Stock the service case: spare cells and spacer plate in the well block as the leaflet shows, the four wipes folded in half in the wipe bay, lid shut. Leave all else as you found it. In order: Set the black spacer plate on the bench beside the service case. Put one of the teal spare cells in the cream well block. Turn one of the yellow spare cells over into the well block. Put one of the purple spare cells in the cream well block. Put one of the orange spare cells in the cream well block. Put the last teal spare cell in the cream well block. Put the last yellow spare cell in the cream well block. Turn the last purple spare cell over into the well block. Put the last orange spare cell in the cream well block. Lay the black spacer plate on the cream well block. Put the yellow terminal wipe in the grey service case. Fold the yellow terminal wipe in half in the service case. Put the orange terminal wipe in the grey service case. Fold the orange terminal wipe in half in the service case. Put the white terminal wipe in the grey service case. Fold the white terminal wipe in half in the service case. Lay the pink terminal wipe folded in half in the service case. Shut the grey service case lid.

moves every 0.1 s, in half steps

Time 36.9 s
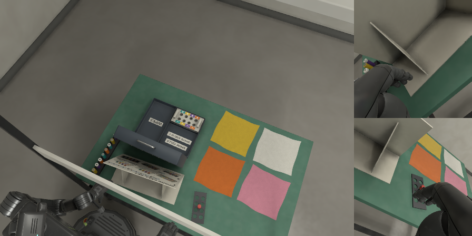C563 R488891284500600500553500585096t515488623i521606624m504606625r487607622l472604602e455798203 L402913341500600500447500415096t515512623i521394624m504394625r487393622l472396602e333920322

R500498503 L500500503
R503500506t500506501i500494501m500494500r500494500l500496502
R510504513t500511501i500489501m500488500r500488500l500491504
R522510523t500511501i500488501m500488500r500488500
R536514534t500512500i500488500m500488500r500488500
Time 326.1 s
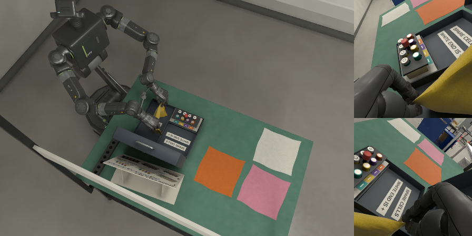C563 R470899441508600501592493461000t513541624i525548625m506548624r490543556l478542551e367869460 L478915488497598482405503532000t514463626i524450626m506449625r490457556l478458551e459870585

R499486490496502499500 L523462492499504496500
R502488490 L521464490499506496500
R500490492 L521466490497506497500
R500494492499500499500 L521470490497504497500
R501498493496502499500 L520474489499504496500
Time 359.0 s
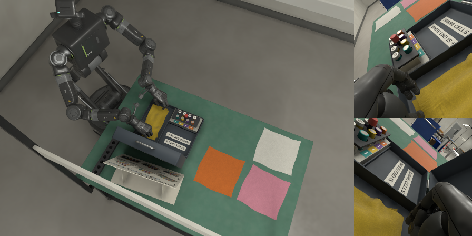C563 R457922440518598491589480459000t521544580i517548624m506544574r490540566l478539559e349883458 L474921490501599489409505541025t514473624i524432626m506433625r490460566l478461559e452884584

R462450524507498504500 L469444517493500499500
R466454522507498504500 L472450517493500499500e511490514
R470460518506500506500 L477458514
R480470514504500504500 L483470511497500500500
R489482508 L489480506
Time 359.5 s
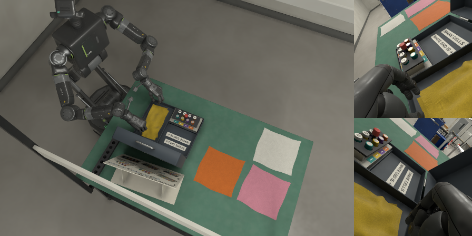C563 R449912444514599495590485459000t521544580i517548624m506544574r490540566l478539559e343880454 L468911493502599484409508541025t514473624i524432626m506433625r490460566l478461559e454882588

R494490506 L496490504
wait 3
Rt500500502i500503501m500500501
Rt499499516i499517504m499501512
Rt497483537i500532504m499510532
Rt495455542i504546501m499539547l501500500
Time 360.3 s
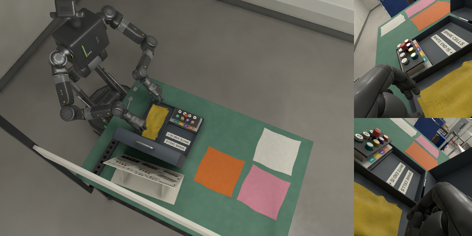C563 R449911444514599496590486459000t520543597i516563628m505544588r490540566l478539559e342880454 L468910493502599484409508541025t514473624i524432626m506433625r490460566l478461559e454882588

Rt495448528i505539498m500559538
Rt497460508i505528496m501553519
Rt499481497i504515496m501527502
Rt500492498m501510499
hold
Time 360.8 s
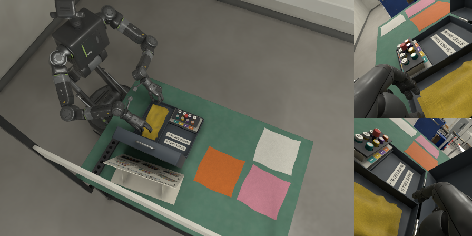C563 R449911444514599496590486459096t515489623i523604625m506604625r490540566l478538559e342880454 L468910493502599484409508541025t514473624i524432626m506433625r490460566l478461559e454882588

hold
R496494510501500501500t500505501i500497500m500496500 L498494510500502500500t501503500i500498500m500498501
R491490517501502501500t500511501i500492500m500490500 L497490517t501508500i500492500m500492501
R486482531501504501500t500513501i500489500m500488500e497494494 L497484528501504499500t500513500i500487500m500487500
R480476545503506503500t499513500m500488500 L495480541503506500500t500511500
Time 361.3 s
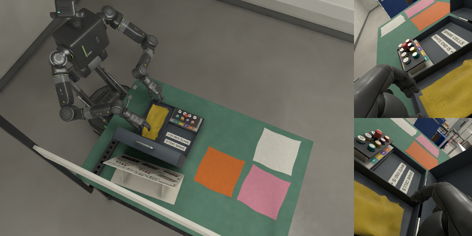C563 R447910448513599497590487457083t516498624i523595626m506597625r490540566l478538559e341879453 L467908496502599485410509543039t515480625i524425626m506426626r490460566l478461559e456882591

R474470559504508504500t499512500i500491499m500488500 L492474552504508501500
R471466568506510506500t500512500i500488500m500488500 L491470562506510503500
R468466570504510507500t500507500m500494500 L492466566506510503500
R468466570503510506500t500505500i500495500m500495500 L492466566506510503500
R470464572506510506500m500499500l501501500 L491466565504510501500e518480552
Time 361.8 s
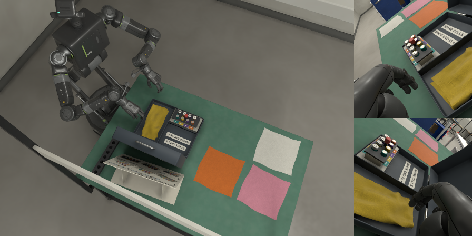C563 R439901465509600499586492449055t515512624i523581625m506583625r490540566l478538559e342879454 L465900512499599489414505551052t515487625i524419626m506419625r490460566l478461559e460880604

R470466569506510506500t500507500i500498500m500496500r500501498l501501499 L489470564504510501500
R473470561504508504500t501500500i500499500m500499500r500501500l501500500 L492472555506510503500
R477476551504506504500t500504500i500496500m500497500r500500499 L494478545504508501500
R484482535504504504500t500497500i501500500m500499500r500500501l500500501 L495482530503504500500
R488488523503502503500 L496490518503502500500
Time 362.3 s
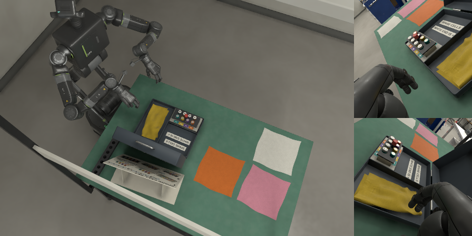C563 R433895479505600503582497443049t515516624i523579625m506580625r490540566l479539559e348880456 L464894525498600492418503557052t515487625i524419626m506419625r490460566l478461559e463876615

R494492511m500501500 L497494508
R497496503i500501500
hold
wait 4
L499498499
hold
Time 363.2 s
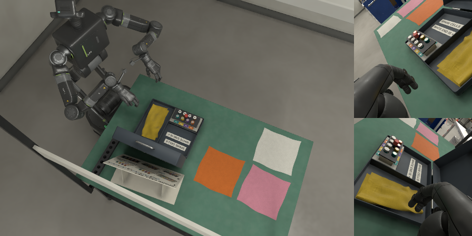C563 R432894481504600504582498443052t515513624i524580625m506581625r490541566l479539560e348879456 L463894527498600493418502558052t515487625i524419626m506419625r490460566l478461559e463875615

hold
hold
B500501498
B498505493
B496510486
B495516479
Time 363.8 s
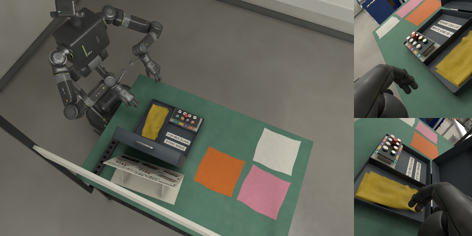C563 R430894481505600504581499441052t515513624i524580625m506581625r490541566l479539560e346879458 L463894526498600494420502559052t515487625i524419626m506419625r490460566l478461559e464875615

B493521472
B491526465
B490530458
B490535452
B488540446
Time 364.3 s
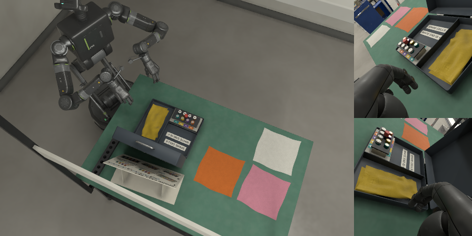C563 R422894486505600503571498430052t515513624i524580625m506581625r490541566l479539560e336879475 L460894526497600494429502570052t515487625i524419626m506419625r490460566l478461559e475875614

B487543441
B486547436
B486550432
B485553428
B484556424
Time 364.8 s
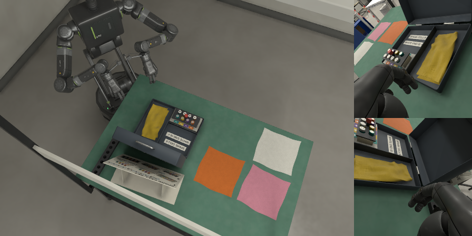C563 R409894497506600501552498414052t515513624i524580625m506581625r490541566l479539560e323879508 L456894526495600495449502586052t515487625i524419626m506419625r490460566l478461559e492875607

B484558421
B484558420
B483560418
B483561418
B483561417
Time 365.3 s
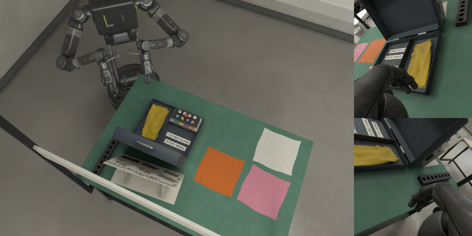C563 R398894515506600500523498403052t515513624i524580625m506581625r490541566l479539560e319879551 L451893527494600496477502597052t515487625i524419626m506419625r490460566l478461559e511875594

B484560418
B484560419
B484558421
B484556424
B485554427
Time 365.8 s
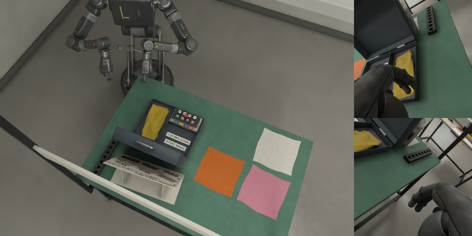C563 R393894534505600498492498400052t515513624i524580625m506581625r490541566l479539560e328879593 L448894530493600498508502600052t515487625i524419626m506419625r490460566l478461559e524875575

B485551430
B486547435
B487545439
B488541444
B489536450
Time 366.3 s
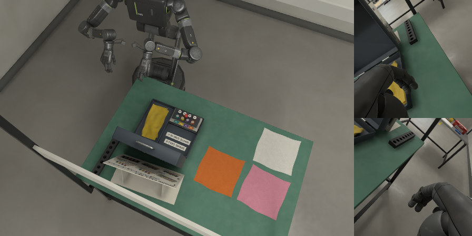C563 R393894550505600497468498405052t515513624i524580625m506581625r490541566l479539560e345879623 L445894533493600500532502595052t515487625i524419626m506419625r490460566l478461559e530875558

B490532456
B491527463
B492522469
B494517476
B496512484
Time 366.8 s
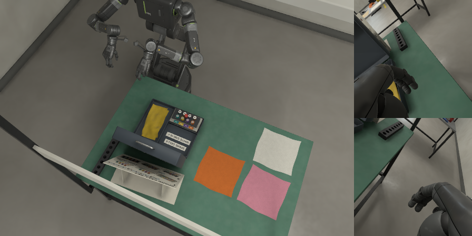C563 R395894559504600496456498410052t515513624i524580625m506581625r490541566l479539560e357879638 L444894535493600501545502589052t515487625i524419626m506419625r490460566l478461559e531875548

B498507491
B500503497
B501504500
B501508500
B502514500
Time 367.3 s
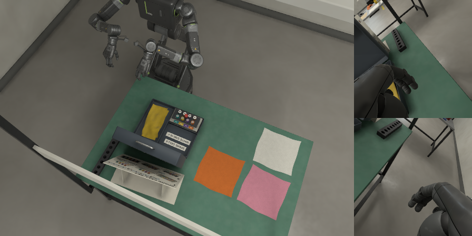C563 R395894560504600496454498411052t515513624i524580625m506581625r490541566l479539560e360879638 L444894534493600501546502589052t515487625i524419626m506419625r490460566l478461559e533875546

B503520500
B504526501
B505530501
B506534500
B506538500
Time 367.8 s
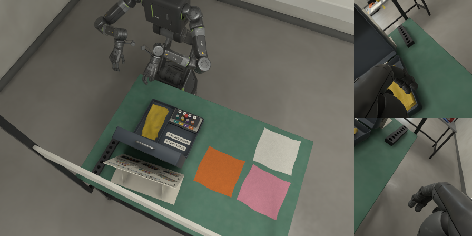C563 R408894550504600496454498411052t515513624i524580625m506581625r490541566l479539560e371879629 L457894525493600501546502589052t515487625i524419626m506419625r490460566l478461559e545875537

B506543500
B507547501
B508551501
B509554501
B510557500
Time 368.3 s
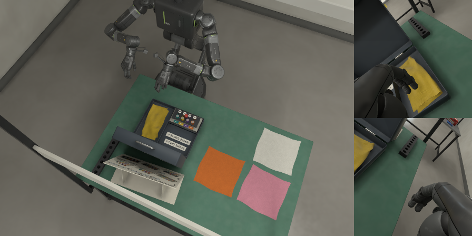C563 R430894534504600496454498411052t515513624i524580625m506581625r490541566l479539560e393879613 L479894509493600501546502589052t515487625i524419626m506419625r490460566l478461559e567875521

B510560500
B510563500
B510565501
B510566501
B510567501
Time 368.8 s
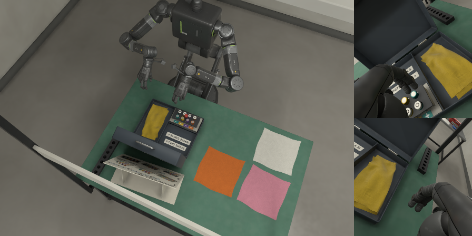C563 R455894515504600496455498411052t515513624i524580625m506581625r490541566l479539560e421879592 L504894490493600501546502589052t515487625i524419626m506419625r490460566l478461559e595875500

B511569500
B511569500
B511569501
B511568501
B511568501
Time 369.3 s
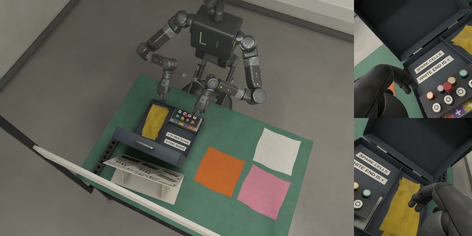C563 R490894489504600496455498411052t515513624i524580625m506581625r490541566l479539560e452879568 L539894464493600501546502589052t515487625i524419626m506419625r490460566l478461559e627875477

B511567501
B511565501
B510563500
B509561500
B509559501
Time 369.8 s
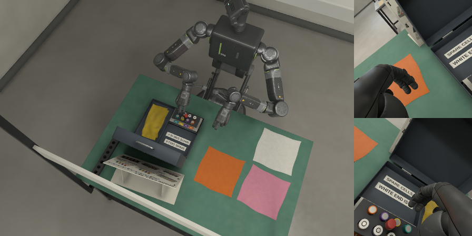C563 R516894470504600496455498411052t515513624i524580625m506581625r490541566l479539560e481879547 L565894445493600502545502589052t515487625i524419626m506419625r490460566l478461559e656875456

B509556501
B509552500
B508549500
B507544500
B506540501
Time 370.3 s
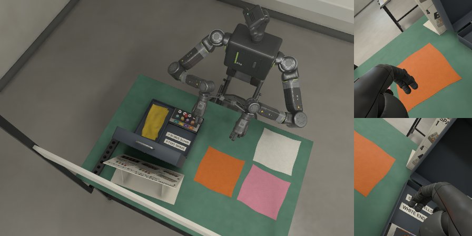C563 R540894452504600496455498411052t515513624i524580625m506581625r490541566l479539560e505879529 L590894427493600502545502589052t515487625i524419626m506419625r490460566l478461559e679875439

B506536501
B505532500
B504527500
B503521500
B503517500
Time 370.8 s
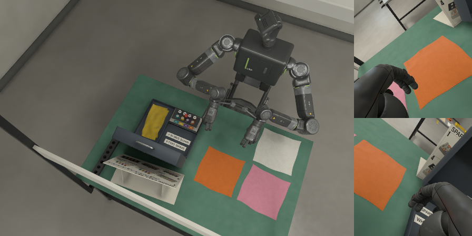C563 R556894441504600496455498411052t515513624i524580625m506581625r490541566l479539560e518879520 L605894416493600501545502589052t515487625i524419626m506419625r490460566l478461559e693875430

B502512500
B501506500
hold
hold
hold
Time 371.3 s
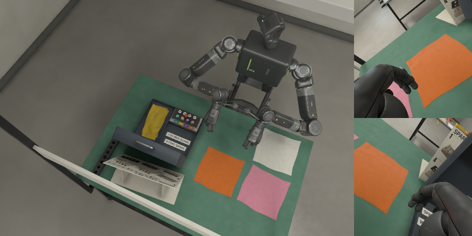C563 R558894439504600496455498411052t515513624i524580625m506581625r490541566l479539560e521879518 L607894414493600501545502589052t515487625i524419626m506419625r490460566l478461559e695875427

hold
hold
R499504493 L500504494
R496510484 L496510484
R492522469 L490522470
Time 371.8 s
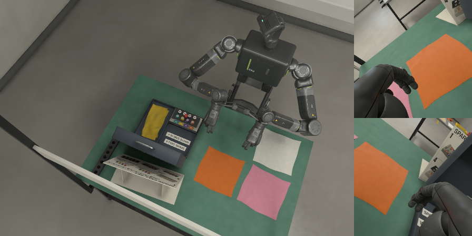C563 R558895438504600496455498411052t515513624i524580625m506581625r490541566l479539560e521880517 L607894413493600501545502589052t515487625i524419626m506419625r490460566l478461559e695876428

R486530455 L488532456
R482540442500498500500 L485540445499498499500
R482546433 L482546436
R482548431 L481548432500498500500
R479546431499500501500 L482548431500498500500
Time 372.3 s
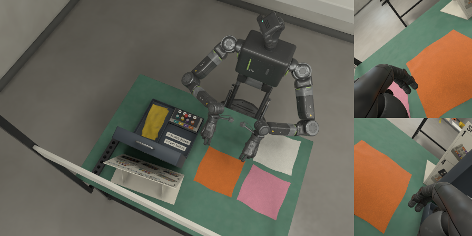C563 R553907421504600497456499410052t515513624i524580625m506581625r490541566l479539560e526882511 L602907396494600502544501590052t515487625i524419626m506419625r490460566l478461559e692878429

R479546431 L481546432
R479548431499498501500 L479546433497498500500
R481548432 L481548435e465500498
R481546435 L481548438499498499500e462498498
R484544446499500501500 L484544449e462502501
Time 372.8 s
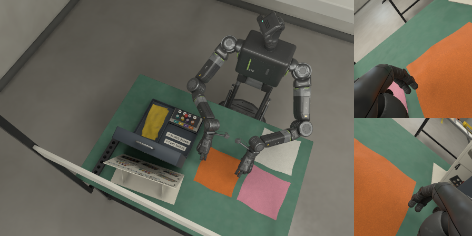C563 R547920401504600497457499410052t515513624i524580625m506581625r490541566l479539560e535882501 L597921378495600502543501590052t515487625i524419626m506419625r490460566l478461559e684879429

R488544459500500503500 L486542463497500500500e467506504
R495540472 L489538477496500499500
R497536483497500503500 L492536489
R497530491 L494530494
R500524497500500503500 L497524497
